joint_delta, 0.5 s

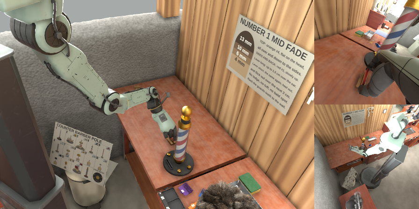R joints 4 22 48 -40 -79 133, 578 -183 816, 22 -13 -97, -52 -86 0, 36, tips 19 18 149, 20 92 150, 8 53 79, -13 49 71. Torso joints 833. Base. Camera -323 -575 1836, 68 37 -64, 51 -86 5

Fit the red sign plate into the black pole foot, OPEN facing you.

R500487543503477481485t500508499i501492499m501501497r500503496 B500500500
